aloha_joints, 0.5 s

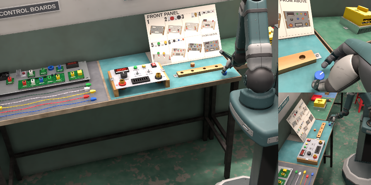R joints 104 29 139 -36 46, -19 -464 36, 35 -39 -85, -75 -66 0, 20, tips 15 22 125, 15 71 125, 6 44 74. Torso joints 587. Base. Camera 781 1175 1117, -16 -81 -56, -97 23 -6
[1.814, 0.515, 2.428, -0.625, 0.797, 0.21, 0.015, 0.022, 0.125, 0.015, 0.071, 0.125, 0.006, 0.044, 0.074, 0.587, 0.000, 0.000, 0.000]

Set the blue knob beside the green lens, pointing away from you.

[1.810, 0.584, 2.408, -0.675, 0.800, 0.21, 0.015, 0.022, 0.125, 0.015, 0.071, 0.125, 0.006, 0.044, 0.074, 0.587, 0.000, 0.000, 0.000]
